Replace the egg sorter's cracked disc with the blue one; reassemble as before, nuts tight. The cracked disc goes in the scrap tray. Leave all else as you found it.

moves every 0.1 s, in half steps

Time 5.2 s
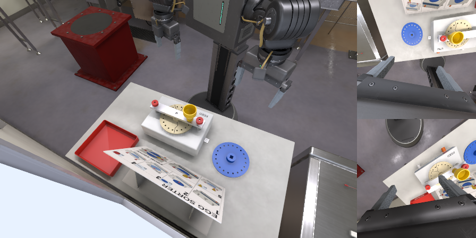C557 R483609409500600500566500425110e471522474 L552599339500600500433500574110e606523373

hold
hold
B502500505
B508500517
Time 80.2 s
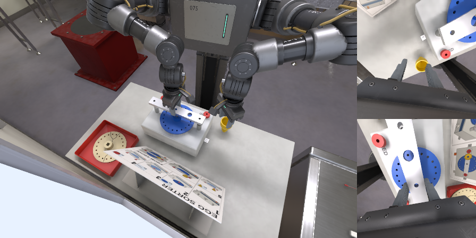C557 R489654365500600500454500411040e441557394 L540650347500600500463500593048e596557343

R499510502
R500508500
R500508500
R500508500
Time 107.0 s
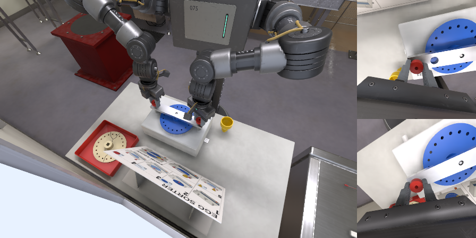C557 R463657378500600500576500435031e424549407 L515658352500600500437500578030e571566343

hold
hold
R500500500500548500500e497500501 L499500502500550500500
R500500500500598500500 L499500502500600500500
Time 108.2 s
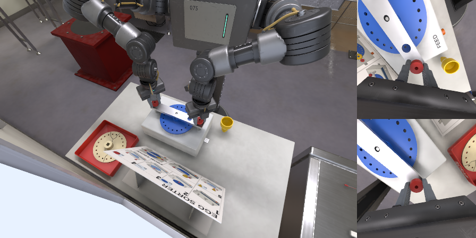C557 R463658378500600500408500460030e420555406 L515658352500600500597500523030e568558346

R499500502500622500500 L499500502500624500500
R499500502500624500500 L499500502500624500500
R499500502500622500500e494510500 L499500502500622500500e492478512
R500500500500624500500 L499500502500624500500
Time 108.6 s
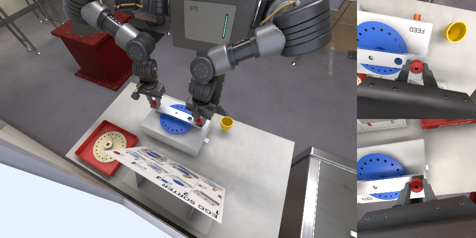C557 R463658378500600500411500546030e418557407 L514658352500600500578500438030e566554348

R500500500500624500500 L499500502500624500500
R500500500500624500500e496510499 L499500502500622500500e489478513
R500500500500624500500 L499500502500624500500e496490505
R500500500500622500500 L499500502500622500500
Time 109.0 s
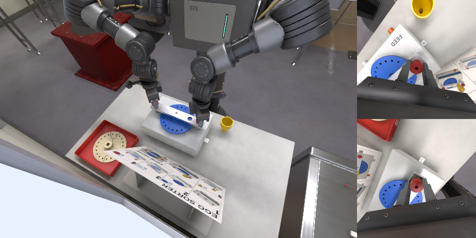C557 R463658378500600500481500598030e417559406 L514658352500600500501500400030e565550350

R500500500500624500500 L499500502500624500500e501502498
R500500500500622500500 L499500502500624500500e503504497
R500500500500622500500 L499500502500624500500
R500500500500622500500 L499500502500622500500e500502500
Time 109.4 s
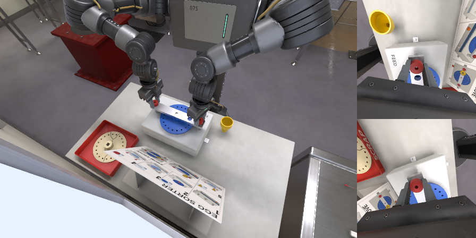C557 R463658378500600500564500576030e415562406 L514658352500600500422500437030e564550350

R500500500500626500500 L499500502500624500500
R500500500500616500512e498506499 L499500502500616500512
R500500500500574500500 L499500502500574500500
hold
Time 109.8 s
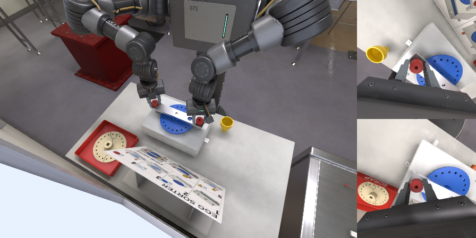C557 R463658378500600500598500520040e415564406 L514658352500600500400500498042e564549351

hold
R500500500500492500500 L501498498500492500500
R500498500500450500500 L501498498500450500500
R499498502500404500500 L500500500500404500500
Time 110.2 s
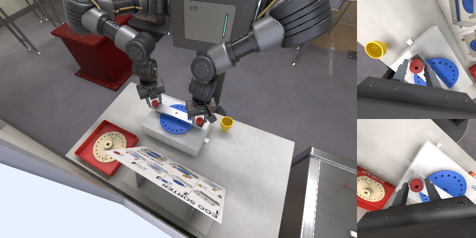C557 R463658378500600500591500542042e415564406 L514658352500600500403500475042e564550351

R500500500500382500500e506488500 L500500500500382500500
R500502500500378500500 L500500500500376500500
R502500501500378500500 L500500500500378500500
R501498503500378500500e508486501 L500502500500378500500
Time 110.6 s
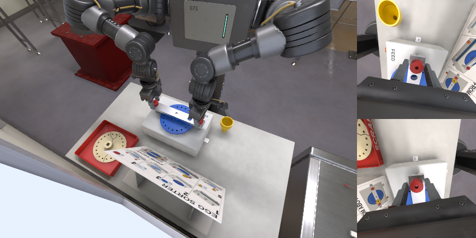C557 R463658378500600500524500597042e416562406 L514658352500600500458500409042e567554348

R500498500499378502500 L500500500500378500500
R500500500499376502500 L500500500500378500500
R500500500500376500500e506486500 L500500500500376500500e507516492
R500500500500376500500 L500500500500376500500
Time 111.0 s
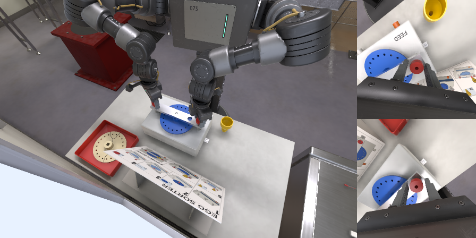C557 R463658378500600500439500580042e417559406 L514658352500600500545500411042e568559346

R500500500500376500500 L500500500500376500500
R500500500500378500500e508488501 L502500501500378500500
R500498500500378500500 L502500501500376500500
R500498500500378500500 L500500500500378500500e502518494
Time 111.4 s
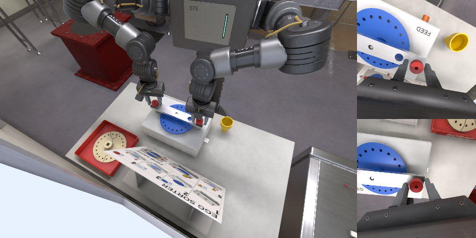C557 R463658378500600500400500503042e419556407 L514658352500600500598500479042e570563344

R502500501500378500500 L499500502500378500500
R500500500500376500500e510486501 L499500502500378500500e501506496
R499500502500378500500 L500500500500378500500e497494503
R500498500500376500500 L500500500500376500500
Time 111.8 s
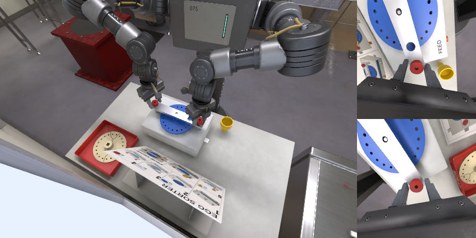C557 R463658378500600500435500424042e420553407 L514658352500600499577501563042e570565343

R500500500500378500500 L499500502502378501500e500500500
R500500500500378500500 L500500500502378501500e499492502
R500500500500378500500 L501498498500378500500
R500500500500378500500e513484500 L500500500500378500500e501506498
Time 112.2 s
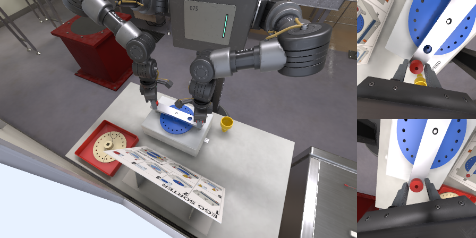C557 R463658378500600500518500402042e422551407 L514658352500600500500500600042e570565343

R500500500500376500500 L501500503500376500500e497498501
R499500502500386500484 L502500501500386500485
R499498502500426500500 L500500500502426501500e500502500
R500500500500470500500 L500500500502470501500
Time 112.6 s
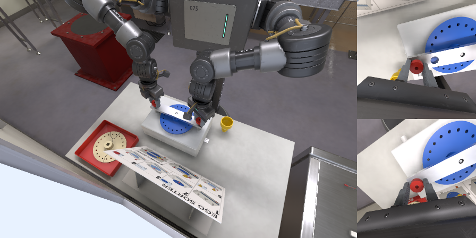C557 R463658378500600500575500434031e424549407 L515658352500600500438500579031e570565343

hold
R500500500 L499498502500500500495
L499498502500500500495
R500500500500500500495
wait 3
R500500500500546500500 L499500502500546500500
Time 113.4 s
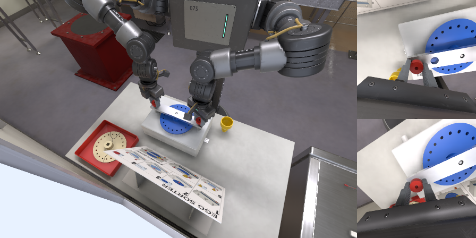C557 R463658378500600500574500433030e424549407 L515658352500600500439500580030e570565343

R500500500500592500500 L499500502500592500500
R500500500500614500500e494510498 L499500502500614500500
R500500500500614500500 L499500502500614500500
R500500500500614500500 L499500502500614500500e491478510
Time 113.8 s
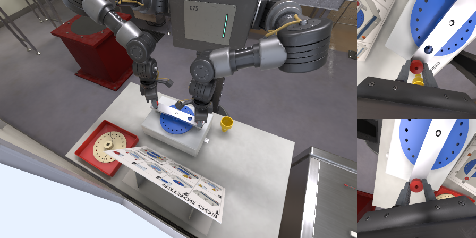C557 R463658378500600500502500400030e422551407 L515658352500600500516500599030e570563344

R500500500500614500500 L499500502500614500500
R500500500500614500500 L499500502500614500500
R500500500500614500500e494510500 L499500502500616500500e493478510
R500500500500614500500 L499500502500614500500
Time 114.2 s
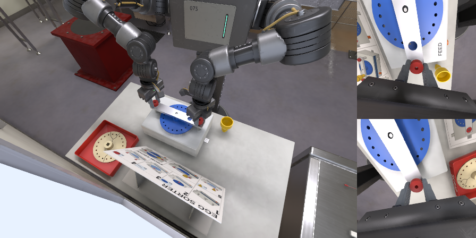C557 R463658378500600500428500431030e420554407 L515658352500600500584500555030e568558346

R500500500500614500500 L499500502500614500500
R500500500500614500500e492510499 L499500502500614500500e491480510
R500500500498614499500 L499500502500614500500
R500500500498614499500 L499500502500614500500
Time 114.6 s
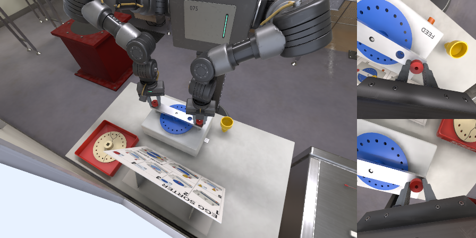C557 R463658378500600500400500507030e419556406 L514658352500600500597500476030e566554348

R500500500500614500500e494508500 L499500502500614500500e490480512
R500500500500614500500 L499500502500614500500
R500500500498614499500 L499500502500614500500
R500500500498614499500e493510502 L499500502500614500500e499498502
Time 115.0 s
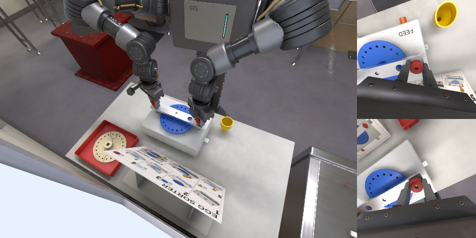C557 R463658378500600500437500578030e417559406 L514658352500600500547500412030e564551350

R500500500498614499500 L499500502500616500500
R500500500498614499500 L499500502500616500500e503500499
R500500500498612499500 L499500502500610500500
R500500500498596499500 L499500502500594500500
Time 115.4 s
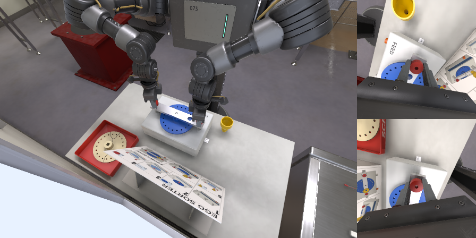C557 R463658378500600500513500599030e416561406 L514658352500600500469500405030e564550350

R500500500498582499500e497506501 L499500502500580500500e500498500
R500500500500574500500 L499500502500574500500e507512492
R500500500500572500500 L499500502500572500500
R500500500500572500500 L499500502500572500500
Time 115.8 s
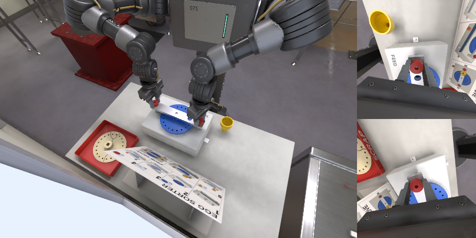C557 R463658378500600500561500579032e416562406 L514658352500600500426500433031e564551350

R500500500500568500500 L500500500500568500504
R500500500500544500500 L500500500500544500504
R500500500 L501498498500518500500
hold
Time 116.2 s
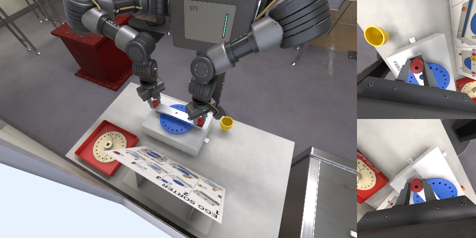C557 R463658378500600500579500561030e415564406 L514658352500600500411500455031e564550351

hold
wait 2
L500500500500520500500
L500500500500538500500e507512492
L500500500500548500500
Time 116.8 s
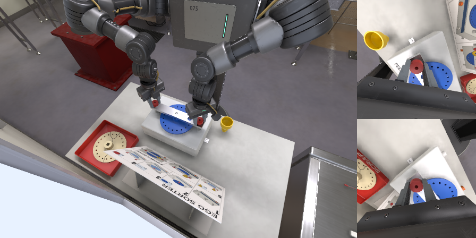C557 R463658378500600500579500561030e415564406 L514658352500600500406500467031e564551350

L500500500500546500500
L500500500500530500500
hold
hold
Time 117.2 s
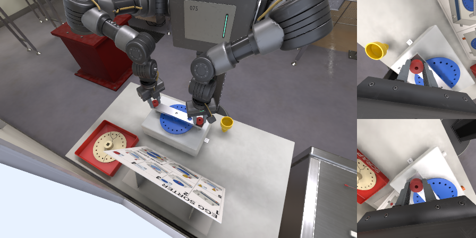C557 R463658378500600500579500561030e415564406 L514658352500600500401500487031e564551350

R500500500500520500500
R500500500500540500500
R500500500500550500500e500500500
R500500500500548500500
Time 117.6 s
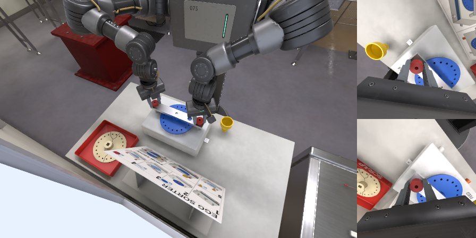C557 R463658378500600500590500543032e415564406 L514658352500600500401500487031e564551350

R500500500500530500500
R500500500500514500500
hold
hold
